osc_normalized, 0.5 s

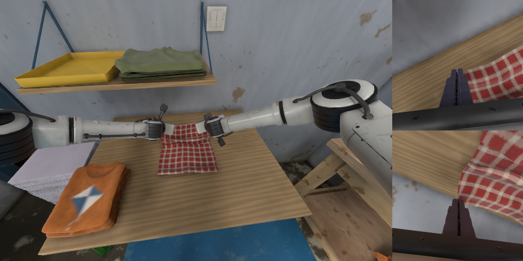R 708 -115 922, 82 0 -57, -15 96 -22, 2. L 708 110 923, 82 1 -58, -16 -96 -23, 2. Base. Head -6 43. Camera 152 -8 1378, 73 -7 -68, -10 -100 0

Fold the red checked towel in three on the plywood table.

[0.212, 0.026, -0.091, 0.066, 0.050, -0.041, 1.00, 0.197, 0.028, -0.094, -0.091, 0.039, 0.060, 0.91, 0.000, 0.000, 0.000, 0.000, 0.000]
